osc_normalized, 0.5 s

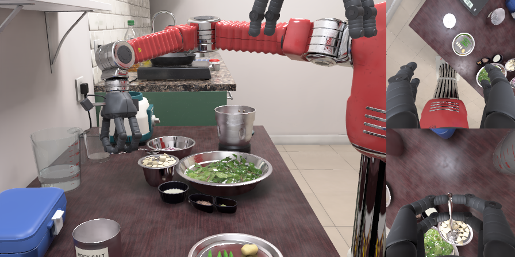R 510 -511 103, 15 23 -96, -9 -97 -24, 4, tips 18 -10 130, 18 9 130, -18 9 130, -18 -9 130. L 509 -33 399, 0 0 -100, 0 -100 0, 126, tips 18 74 147, 18 -74 147, -18 -74 147, -18 74 147. Camera 987 246 406, -66 -70 -26, -72 69 -1

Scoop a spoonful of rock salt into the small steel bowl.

[-0.031, 0.023, 0.144, 0.341, -0.407, 0.133, 1.00, 0.000, 0.000, 0.000, 0.000, 0.000, 0.000, 0.000, 0.000, 0.000, 0.000, 0.000, 0.000, 0.000, 0.000, 0.000, 0.000, 0.000, 0.000, -1.00, 0.000, 0.000, 0.000, 0.000, 0.000, 0.000, 0.000, 0.000, 0.000, 0.000, 0.000, 0.000]
